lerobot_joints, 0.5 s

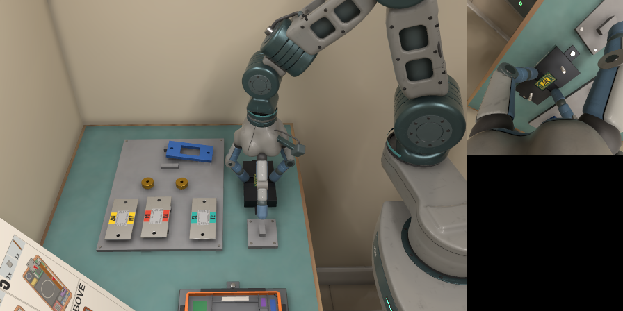R joints 79 -65 14 130 0 35 -15, 375 -238 36, 0 0 -100, 100 0 0, 44, tips 0 -32 158, 124 0 138, 0 31 157, -124 0 138. Torso joints 534. Base. Camera 429 483 761, 0 -74 -68, -100 0 -1
{"j1.pos": 79.4, "j2.pos": -64.8, "j3.pos": 14.4, "j4.pos": 130.4, "j5.pos": 0.0, "j6.pos": 35.2, "j7.pos": -14.6, "grip.pos": 27, "thumb_x.pos": 0.0, "thumb_y.pos": -31.5, "thumb_z.pos": 157.5, "index_x.pos": 123.8, "index_y.pos": 0.0, "index_z.pos": 137.9, "middle_x.pos": 0.0, "middle_y.pos": 31.3, "middle_z.pos": 157.3, "ring_x.pos": -123.8, "ring_y.pos": 0.0, "ring_z.pos": 138.4, "t1.pos": 534.3, "forward.pos": 0.0, "left.pos": 0.0, "turn_left.pos": 0.0}

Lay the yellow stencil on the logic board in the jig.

{"j1.pos": 77.8, "j2.pos": -64.0, "j3.pos": 10.7, "j4.pos": 127.9, "j5.pos": 0.1, "j6.pos": 41.4, "j7.pos": -13.8, "grip.pos": 27, "thumb_x.pos": 0.0, "thumb_y.pos": -31.4, "thumb_z.pos": 157.5, "index_x.pos": 124.8, "index_y.pos": 0.0, "index_z.pos": 137.9, "middle_x.pos": 0.0, "middle_y.pos": 30.8, "middle_z.pos": 157.7, "ring_x.pos": -124.5, "ring_y.pos": 0.0, "ring_z.pos": 138.1, "t1.pos": 534.3, "forward.pos": 0.2, "left.pos": 0.0, "turn_left.pos": 0.0}
